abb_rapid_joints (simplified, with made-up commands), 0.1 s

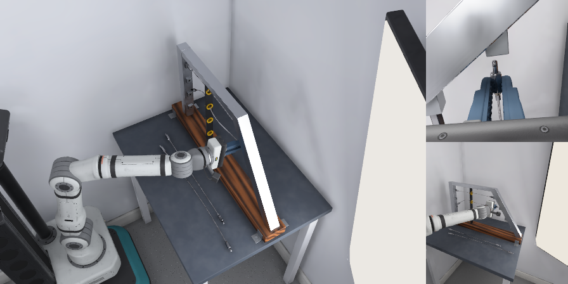R joints 26 5 86 74 27 14, 682 -189 256, 99 1 -15, -15 0 -99, 11. Torso joints 56. Base. Camera 194 -910 1322, 30 56 -77, 88 -48 -1
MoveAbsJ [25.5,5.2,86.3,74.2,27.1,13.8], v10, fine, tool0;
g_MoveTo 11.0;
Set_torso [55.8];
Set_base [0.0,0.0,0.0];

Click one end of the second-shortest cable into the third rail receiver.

MoveAbsJ [25.4,5.2,86.3,73.7,27.2,14.3], v20, fine, tool0;
g_MoveTo 0.5;
Set_base [0.1,0.0,0.0];
